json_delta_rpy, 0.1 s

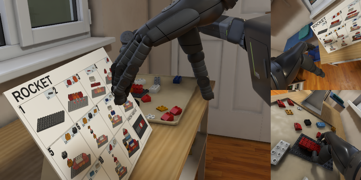R 555 -347 28, -12 8 -99, 32 95 3, 16, tips 18 25 106, 18 67 108, 6 45 63, -10 43 56, -22 42 50. L 398 423 278, 0 0 -100, -100 0 0, 96, tips 15 12 123, 21 -106 124, 4 -106 125, -13 -107 122, -28 -104 102. Base. Camera 401 788 406, 10 -94 -32, -99 -10 -3

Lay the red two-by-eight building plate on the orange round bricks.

{"right": {"grip": 0.00}, "left": {"position": {"x": 0.6, "y": -0.3, "z": -0.1}}}
